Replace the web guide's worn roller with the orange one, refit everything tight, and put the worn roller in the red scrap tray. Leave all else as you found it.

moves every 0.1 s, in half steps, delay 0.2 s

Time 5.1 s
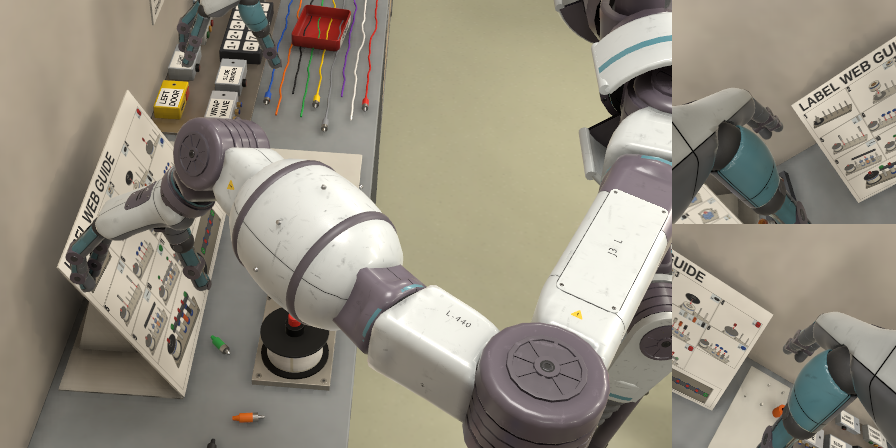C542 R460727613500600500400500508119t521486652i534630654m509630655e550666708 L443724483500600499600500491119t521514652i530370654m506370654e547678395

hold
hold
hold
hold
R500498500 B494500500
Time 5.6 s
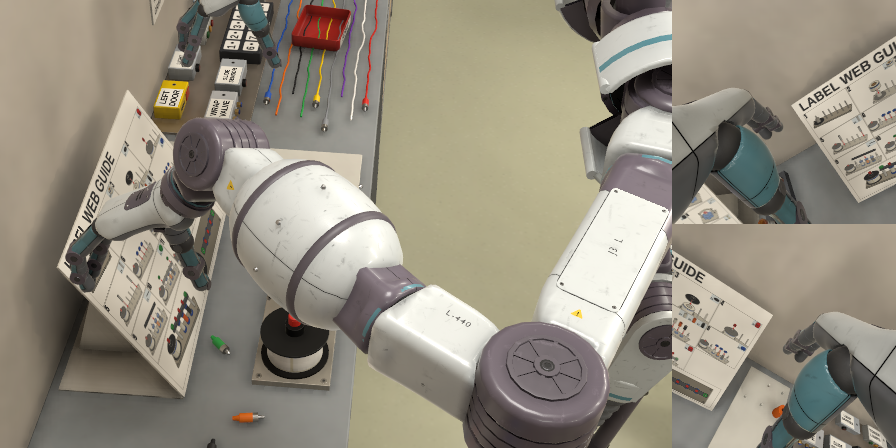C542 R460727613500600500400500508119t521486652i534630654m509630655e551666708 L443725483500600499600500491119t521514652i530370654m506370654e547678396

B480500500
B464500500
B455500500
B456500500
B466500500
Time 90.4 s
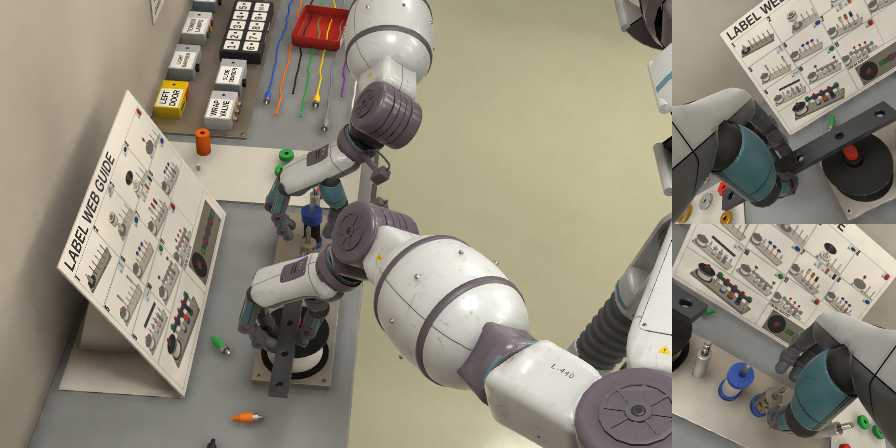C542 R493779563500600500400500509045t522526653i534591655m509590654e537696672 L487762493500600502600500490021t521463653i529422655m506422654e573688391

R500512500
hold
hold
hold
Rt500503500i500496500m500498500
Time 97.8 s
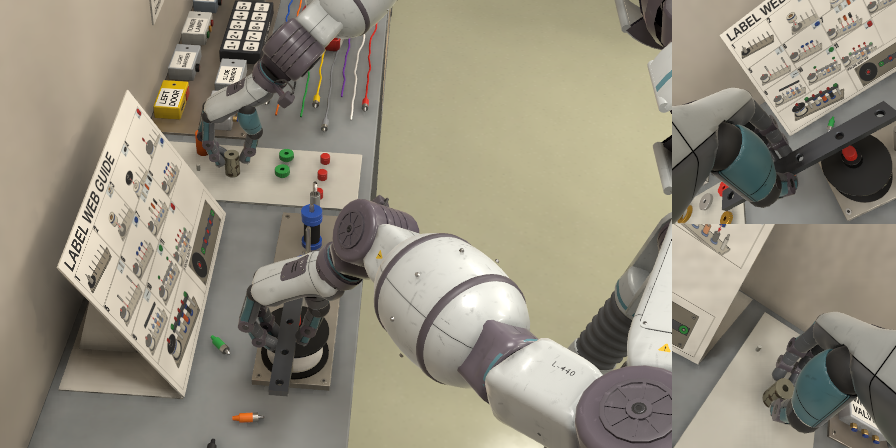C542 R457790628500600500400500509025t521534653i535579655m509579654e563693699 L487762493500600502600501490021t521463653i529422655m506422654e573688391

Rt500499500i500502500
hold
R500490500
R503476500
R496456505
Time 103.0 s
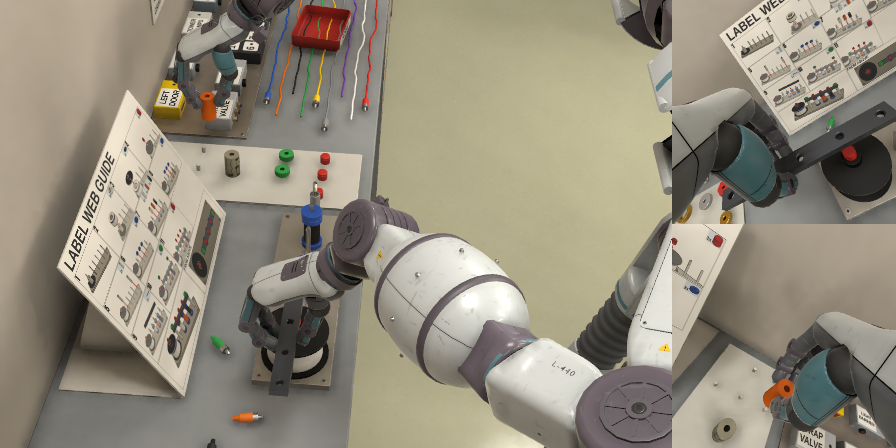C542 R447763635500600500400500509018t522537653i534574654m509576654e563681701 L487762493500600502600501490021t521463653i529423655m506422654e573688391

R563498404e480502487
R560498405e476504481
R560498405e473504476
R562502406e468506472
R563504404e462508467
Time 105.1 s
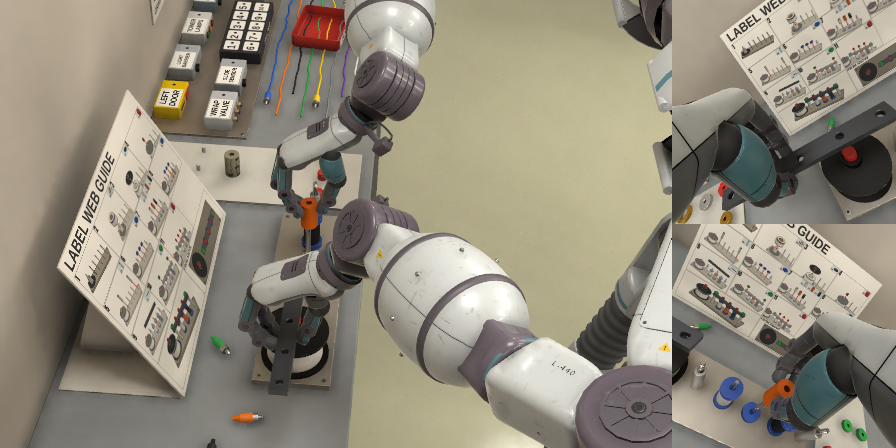C542 R493764563500600500400500509017t522537653i534574654m509576654e536688673 L487762493500600502600501490021t521463653i529423655m506422654e573688391

R499508502t503522494m499488495
R500510500
R500512500
R500510500
hold
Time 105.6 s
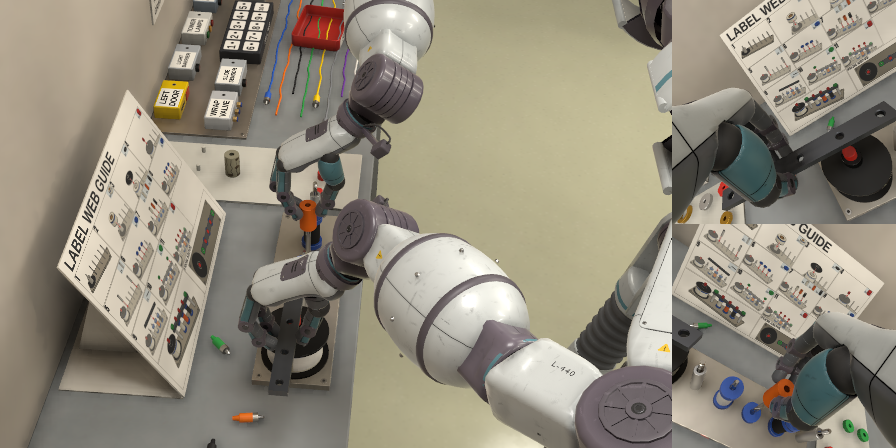C542 R493765563500600500400500509017t522537653i534574654m509576654e537689673 L487762493500600502600501490021t521463653i529423655m506422654e573688391

R500502500
hold
hold
R500520500
R500540500e499518494
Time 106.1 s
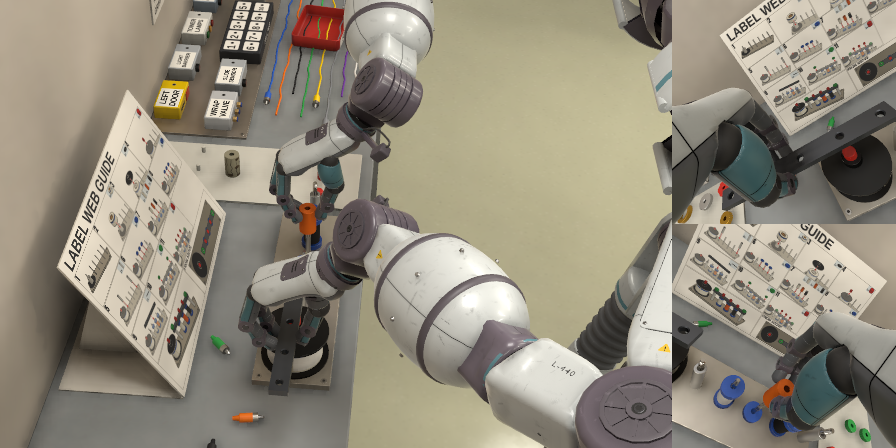C542 R493767563500600500400500509017t522537653i534574654m509576654e537690673 L487762493500600502600501490021t521463653i529423655m506422654e573688391

R500558500e501526493
R499558502e501530493
R499558502e502534494
R500554500e502532494
R499536502e504520495
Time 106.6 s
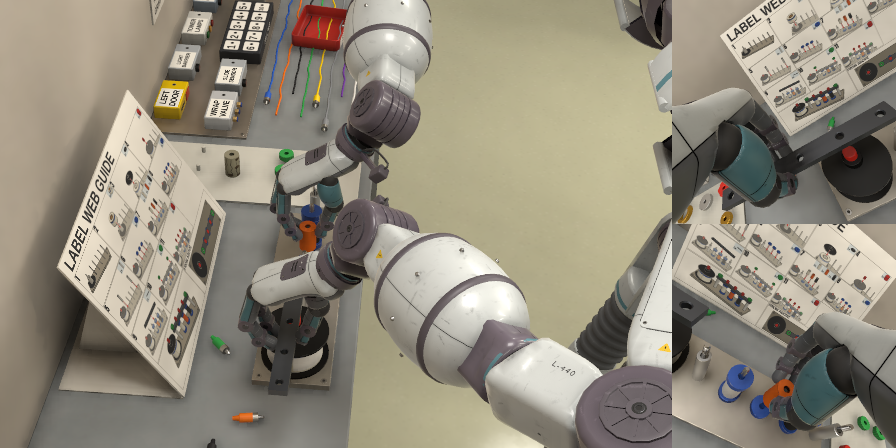C542 R493778563500600500400500509017t522537653i534574654m509575654e537694672 L487762493500600502600501490021t521463653i529423655m506422654e573688391

R500524500
hold
hold
R499500502
hold
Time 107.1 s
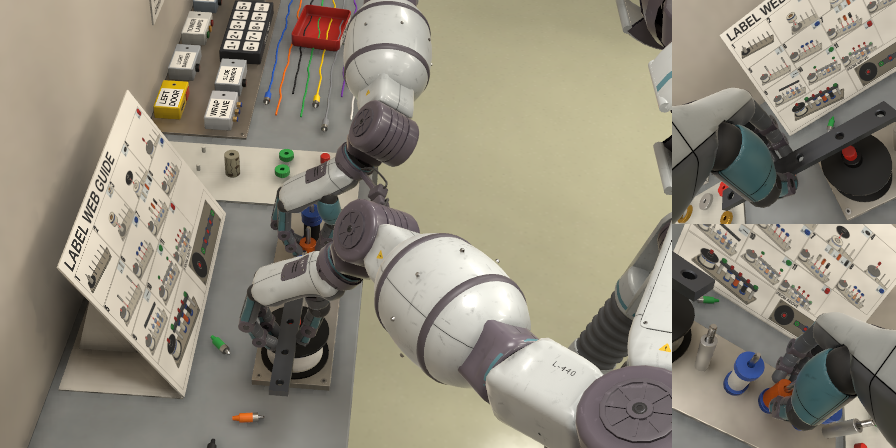C542 R493786563500600500400500509017t522537653i534574654m509575654e537700671 L487762493500600502600501490021t521463653i529423655m506422654e573688391

Rt502518495i498493498m499492497
Rt500506499i499498500m500497499
Rt500499500i500500499m501500500
Ri500500499m500501500
Ri500501500m500501500
Rt500500499i500501500
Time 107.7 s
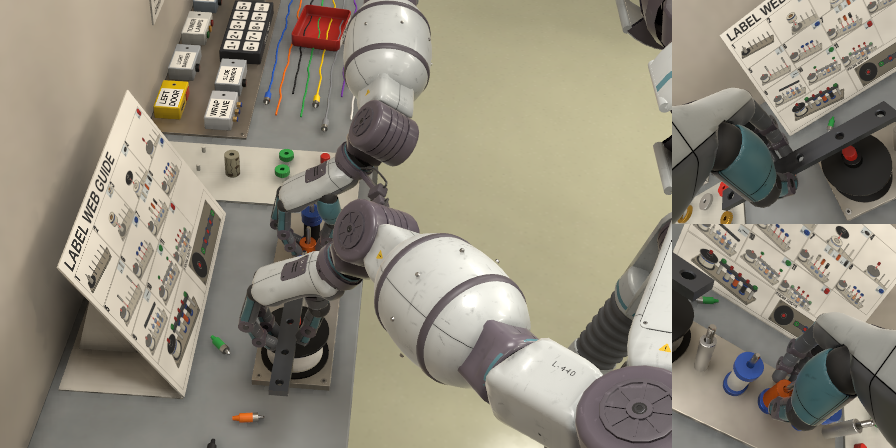C542 R493786563500600500400500509021t522535654i534575654m509576655e537700671 L487762493500600502600501490021t521463653i529423655m506422654e573688391

Rt500498500i500503500m500503500
Rt500494500i500509500m500509500
Rt499491500i500512501m500513500
Rt499490500i500512501m500512500
Rt500495500
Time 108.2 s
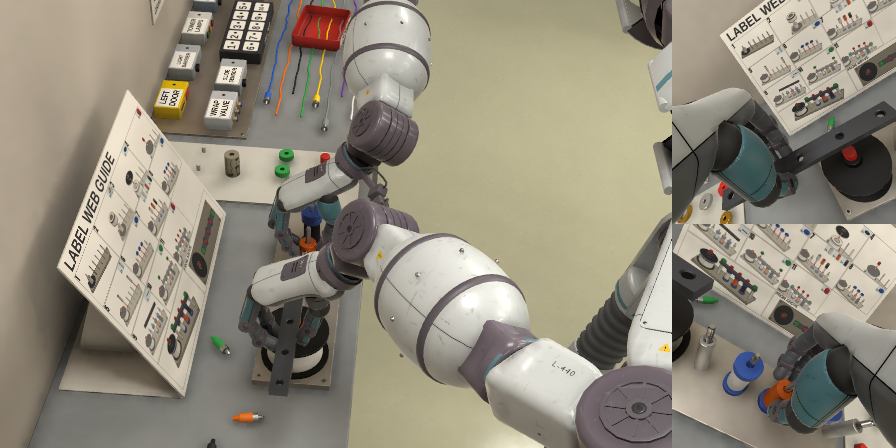C542 R493786563500600500400500509031t522531653i534582654m509583655e537700671 L487762493500600502600501490021t521463653i529423655m506422654e573688391

hold
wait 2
R500496500
R501476498
R500452500
R501430508e502456514
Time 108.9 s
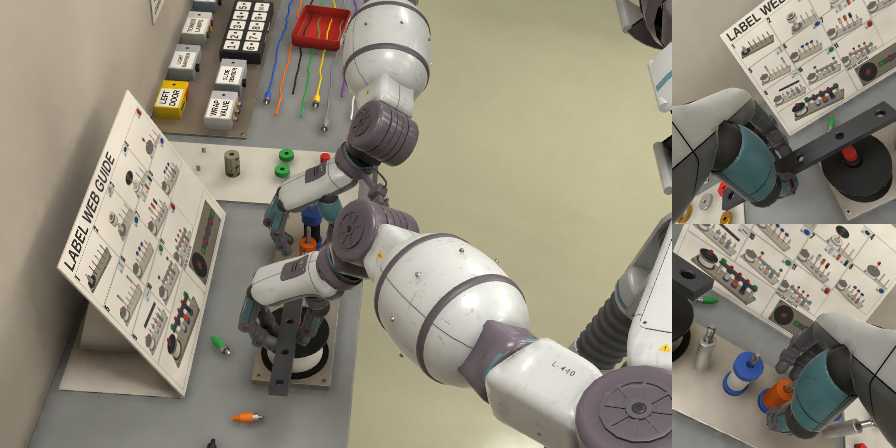C542 R493786563500600500400500509048t522524653i534591655m509592655e537700671 L487762493500600502600501490021t521463653i529423655m506422654e573688391

R503426522e507450526
R508446555e532458553
R511482580e554480571
R507518569e548500556
R505546539e526518525
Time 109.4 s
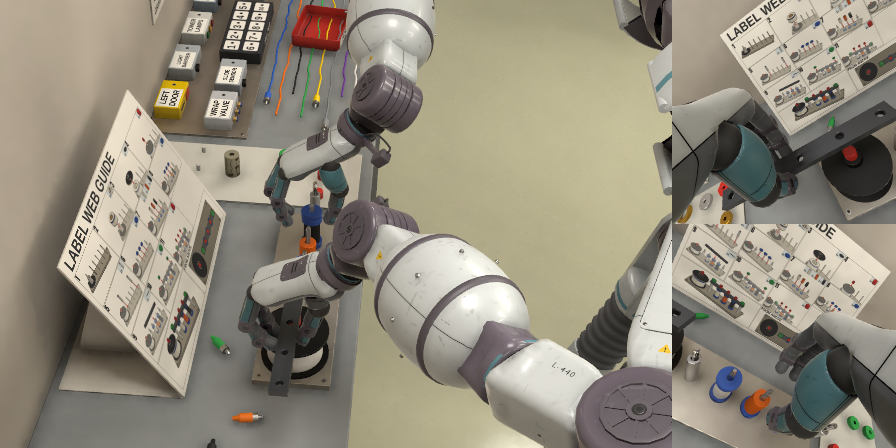C542 R494771568500600500400500509048t522524653i534591655m509592655e540691677 L487762493500600502600500490021t521463653i529423655m506422654e573688391

R503550512
R498532499
R498516496
hold
hold
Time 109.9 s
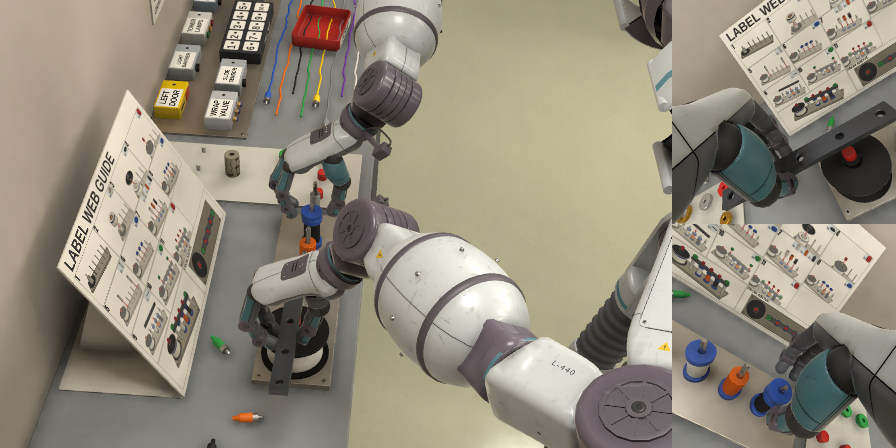C542 R495778578500600500400500509048t522524653i534591655m509592655e547693685 L487762493500600502600501490021t521463653i529423655m506422654e573688391

hold
Rt500503500i500496500m500498500
Rt500506500i500493500m500495500
Rm500495500
Rt499505500i500493500m500495500
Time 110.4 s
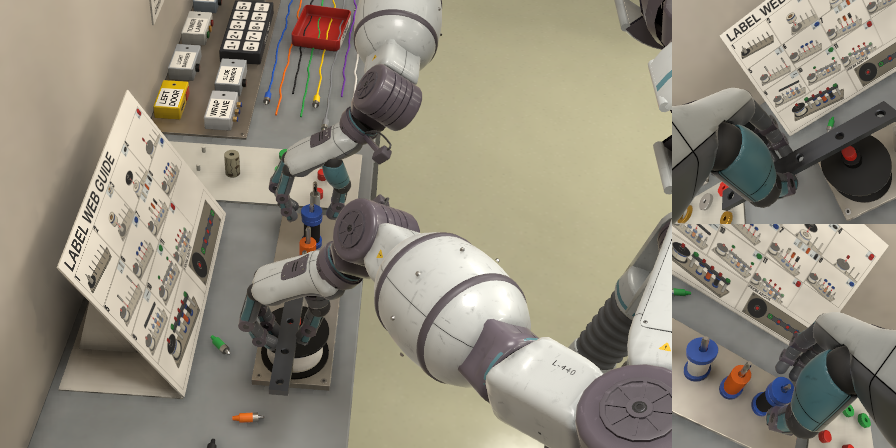C542 R495779578500600500400500509047t522524653i534590655m509592655e547694685 L487762493500600502600501490021t521463653i529423655m506422654e573688391

Rt499504500i500493500m500495500
Rt500504500i500493500m500495500
Rt500500499i500498499m500495500
Rm500495500
Ri499499499m500498500
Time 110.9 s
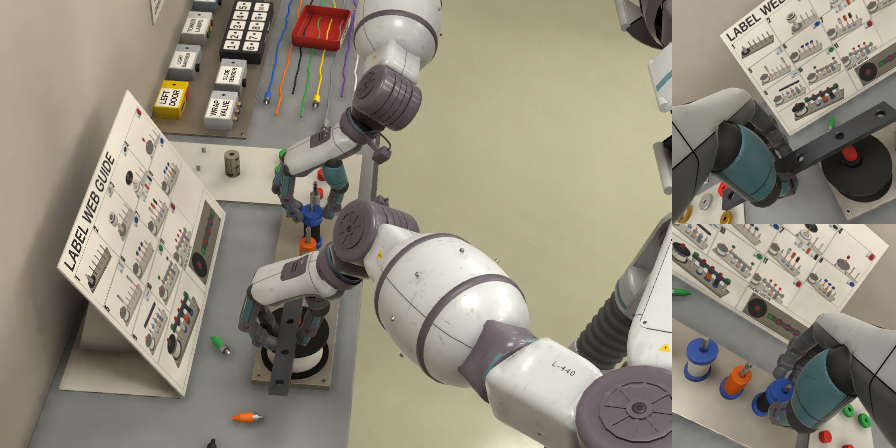C542 R495779577500600500400500509031t521531654i534581656m509584655e547694685 L487762493500600502600501490021t521463653i529423655m506422654e573688391

Rt501510499i499493499m500497499
Rt502518497i498489498m500495497
Rt502518496m500493497
R502496501t501518496i498489497
R502482501m500492497
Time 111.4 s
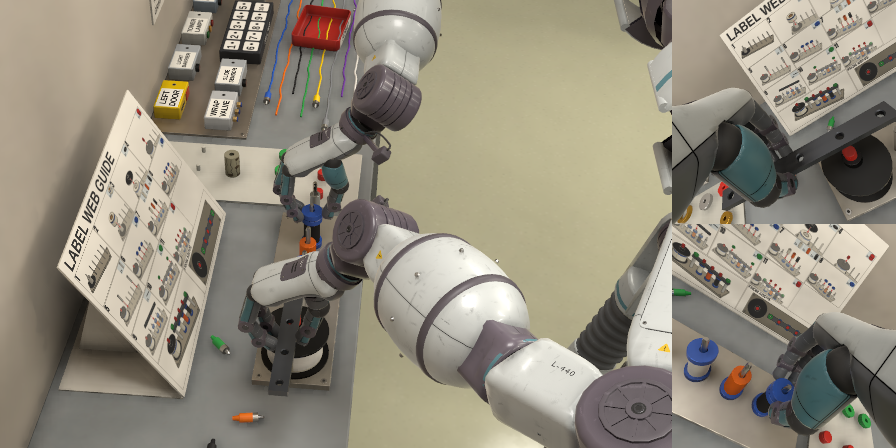C542 R495779577500600500400500509028t521532653i534579655m509581655e547694684 L487762493500600502600501490021t521463653i529423655m506422654e573688391

R502466501t501518496i498488497
R502456501t502521494i498487496m499490496e499472504
R501456496
R499466476t503522494i498487496
R496480451
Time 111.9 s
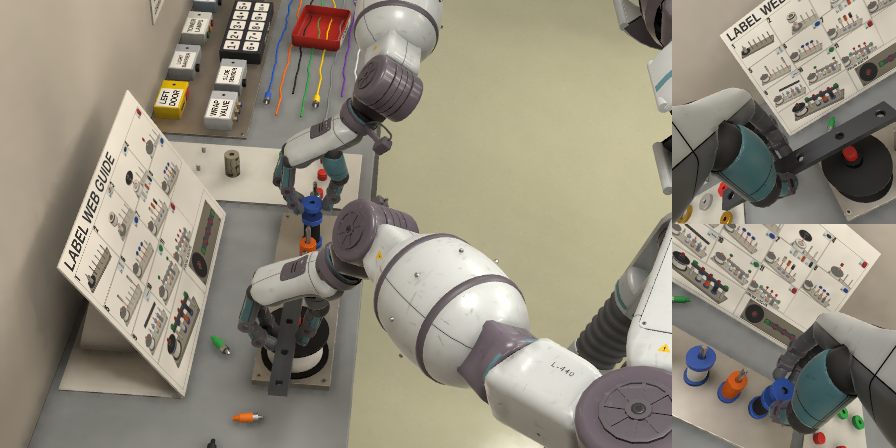C542 R495774577500600500400500509027t520533653i534579655m509581654e547691685 L487762493500600502600501490021t521463653i529423655m506422654e573688391

R493494435t504523494i498487496m500490496e454502446
R493500435e455504444
R495510455e469508458
R499516476
R501512493
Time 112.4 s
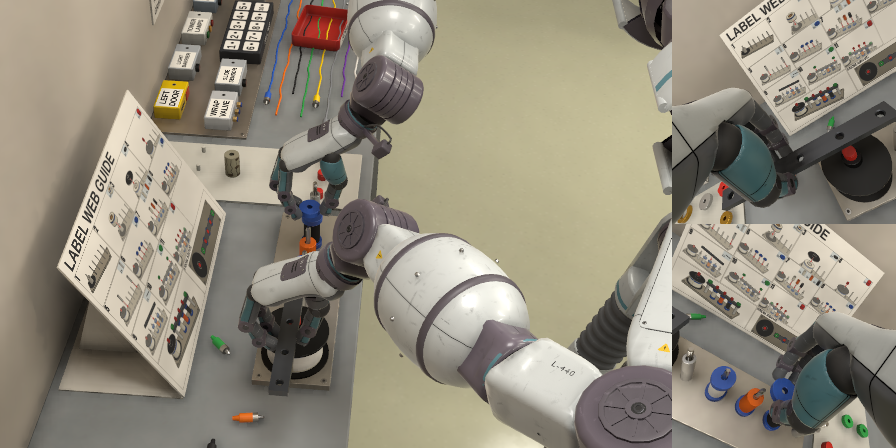C542 R493769566500600500400500509026t520533653i535578655m509581654e539690676 L487762493500600502600501490021t521463653i529423655m506422654e573688391

hold
hold
hold
hold
R498502499
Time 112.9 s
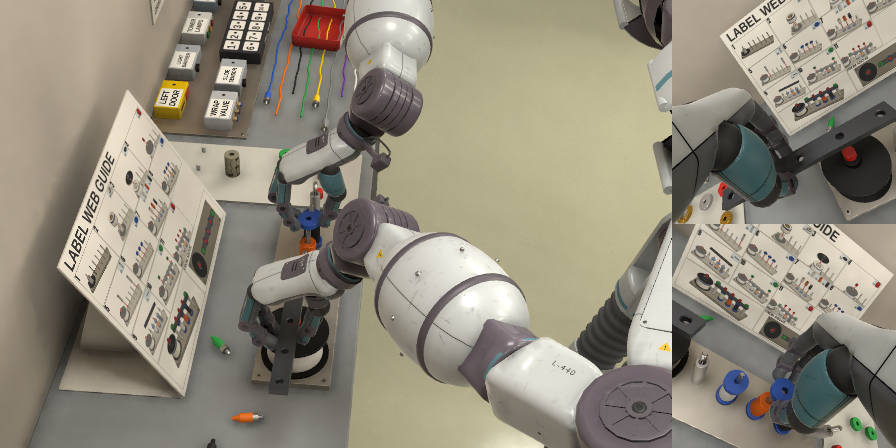C542 R493771563500600500400500509026t520533653i535578655m509581654e537691673 L487762493500600502600501490021t521463653i529423655m506422654e573688391

R498504499
R500508500
R500508500
R500508500
R500508500
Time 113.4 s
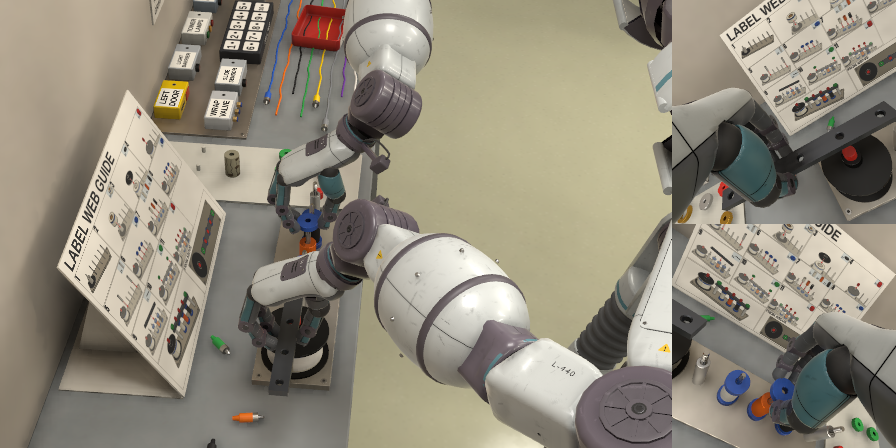C542 R493772562500600500400500509026t520533653i535578655m509581654e536692672 L487762493500600502600501490021t521463653i529423655m506422654e573688391

R500510500
R500510500 Lt502481494i500516494
hold
hold
R500500500
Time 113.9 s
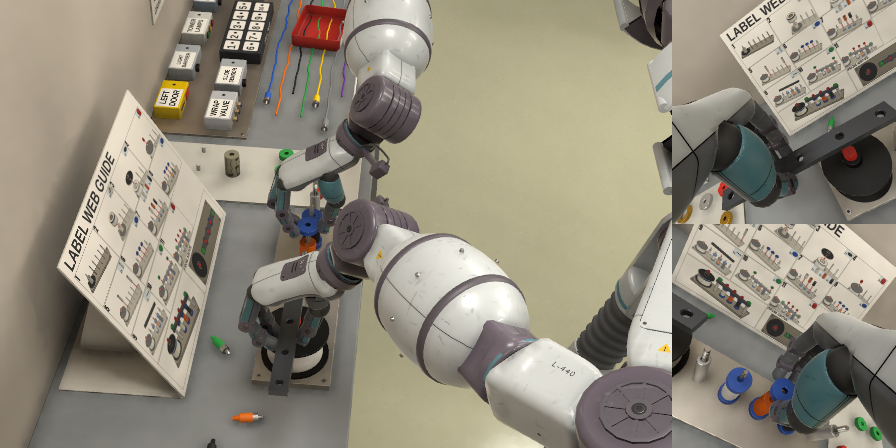C542 R493774562500600500400500509026t520533653i535578655m509581654e537694672 L487762493500600502600501490020t521463653i530423655m506422654e573688391

hold
R500504500
R500520500
R500538500t505524493i497486495e499518494
R500540500e499518494
R498526499
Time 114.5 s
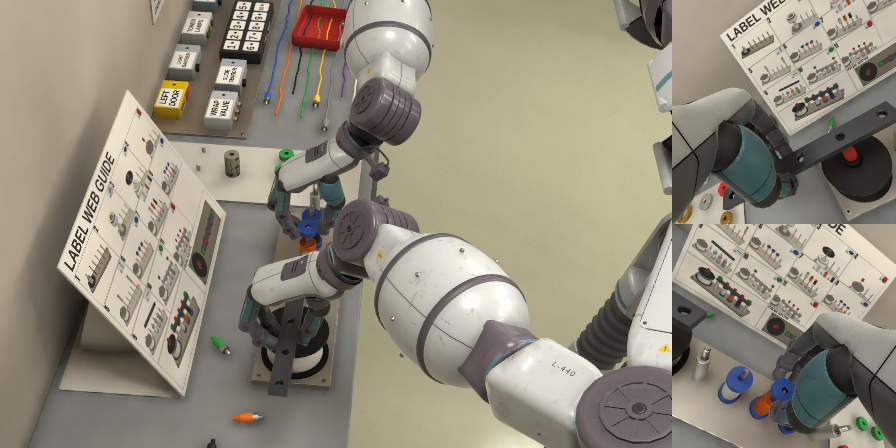C542 R493776563500600500400500509026t520533653i535578655m509581654e537695672 L487762493500600502600501490021t521464653i530424654m506423654e573688391

R500512500
hold
hold
hold
Rt502518495i498490497m500492497 Lt503479494i500514495
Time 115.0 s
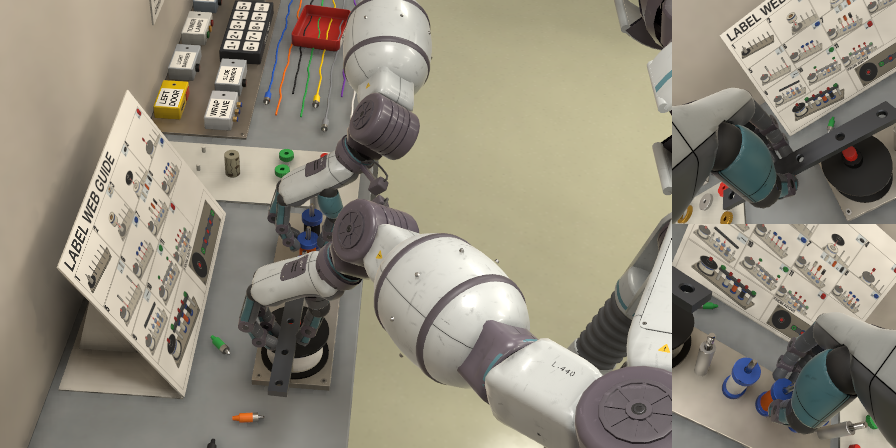C542 R493782562500600500400500509026t522533653i534578655m509580654e537698671 L487762493500600502600501490021t521464653i530424654m506423654e573688391

Rt500506499i499497499m500497499
Rt500499500i500501500m500501500
hold
Ri500501500m500501500
Rt500499500m500501500
Rt500497500i500503500m500503500
Rt500494500i500508500m500507500
Rt500496500i500509500m500506500
Rt500499500i500505500m500503500
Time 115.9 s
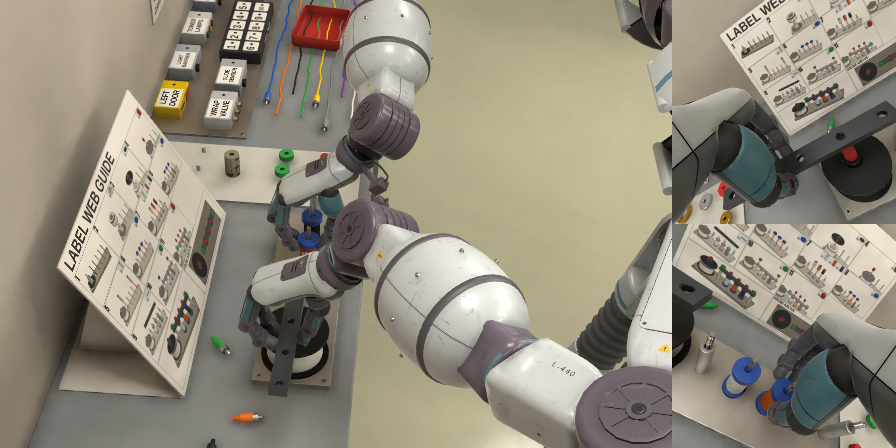C542 R493782562500600500400500509032t522530653i534581655m509583654e537698671 L487762493500600502600501490021t522464653i530424654m506423654e573688391

R500496500t500501500
R500476500t500502500
R499452502
R498430509e503456515
R500426523e510450526 L502498504
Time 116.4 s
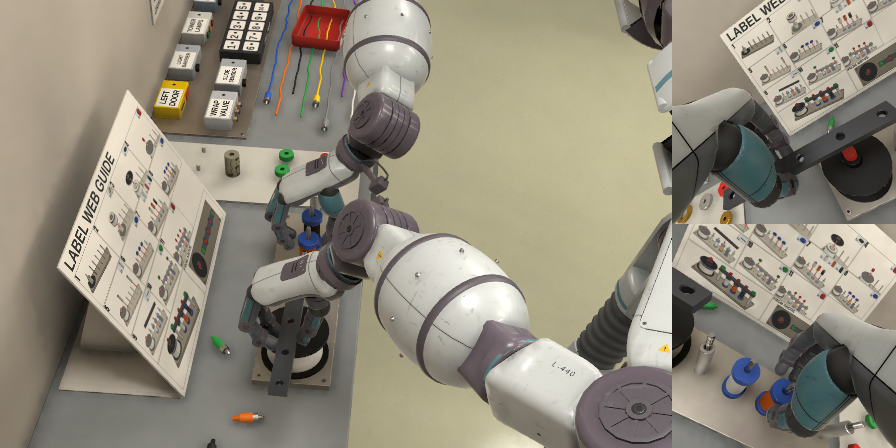C542 R493781562500600500400500509041t522527653i534588655m509589654e537697672 L487762493500600502600501490021t522464653i530424654m506423654e573688391

R498444554e531456550 L503498525
R493474586e554472573 L505500552
R490492607e571480584 L507500582
R487498613e579484583 L507498600498498499500
R490502612e582486580 L508500606
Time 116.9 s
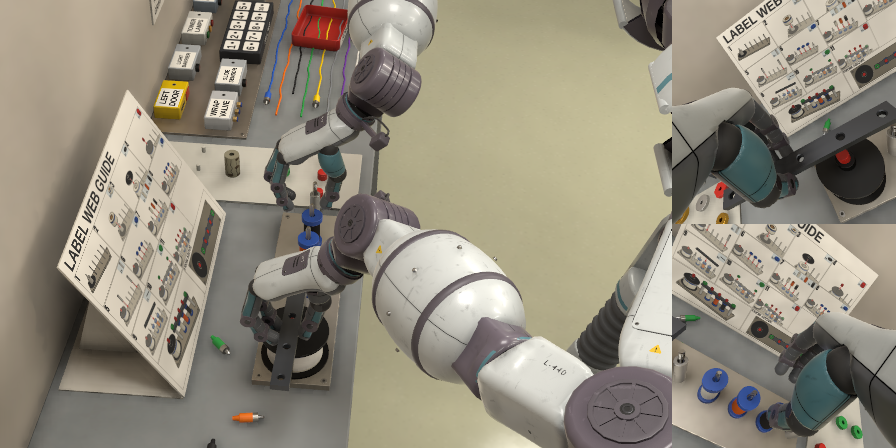C542 R492766572500600500400500509040t522528653i534588655m509589654e543687682 L488762497500600502600501490021t522464653i530424654m506423654e570689393

R491500611e584486574 L508500603
R491500608e583486569 L509502601
R488496608e584484561 L509496601500500500500
R490504609e583488556 L510500603500498497500
R490508609e583492550 L509500601
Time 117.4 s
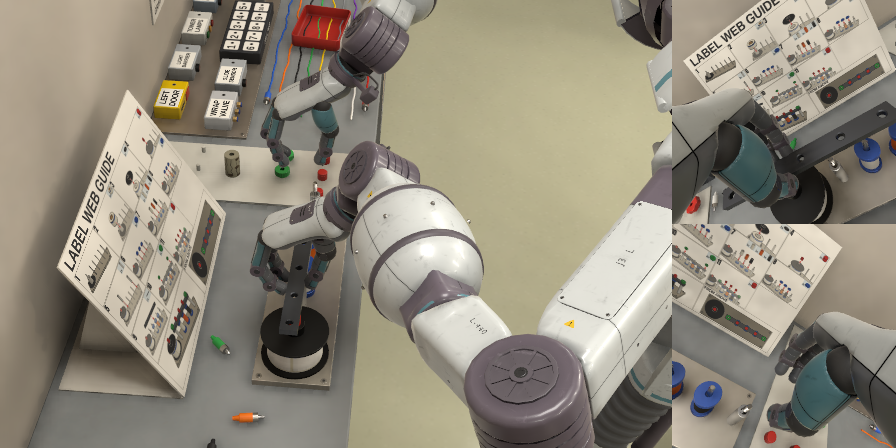C542 R489766601500600500400500509040t522528653i534588655m509589654e564683701 L490762523500600502600500491021t522464653i530424654m506423654e548695409

R490520599e573498540 L507502595
R493536586e558504530 L507506582
R495558565 L505512568
R496570543 L504520557
R495566522 L500522538
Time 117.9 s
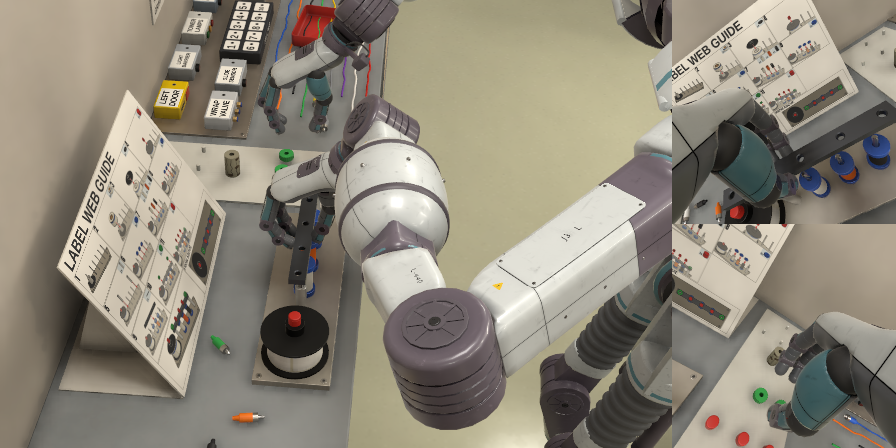C542 R487770628500600500400500509040t522528653i534588655m509589654e583682713 L492763548501600501600499492021t522464653i530424654m506423654e531701429

R498554509 L499524520e492512519
R499532502499500502500 L501518506e498504506
hold
hold
hold
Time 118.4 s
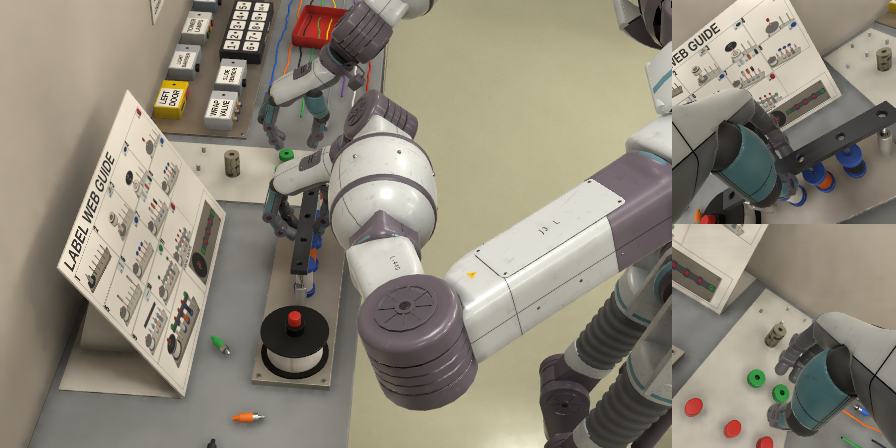C542 R486785634500600500400500508040t522528653i534588655m509589654e584687713 L492768557501600501600499492021t522464653i530424654m506423654e526705438

hold
L500504497
L501508496502500501500
L502512497
L501512498
